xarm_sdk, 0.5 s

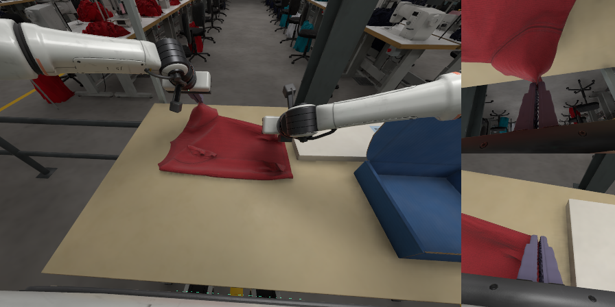R 619 -135 867, 72 -1 -69, -1 -100 1, 4. L 694 148 939, 67 0 -74, 0 100 0, 3. Base. Head 3 49. Camera 148 4 1259, 66 3 -75, 5 -100 0
right.set_servo_cartesian([619.0, -134.8, 866.7, 179.6, -46.2, -0.1])
right.set_gripper_position(28)
left.set_servo_cartesian([693.7, 147.9, 938.7, -179.8, 42.2, 180.0])
left.set_gripper_position(21)
base.move(0.0, 0.0, 0.0)
head.move(2.9, 48.7)

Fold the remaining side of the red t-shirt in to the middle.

right.set_servo_cartesian([615.0, -135.1, 867.4, 179.5, -46.2, -0.1])
right.set_gripper_position(45)
left.set_servo_cartesian([682.2, 148.2, 939.1, -179.9, 42.7, 180.0])
left.set_gripper_position(15)
base.move(-0.2, 0.0, 0.0)
head.move(3.0, 48.7)
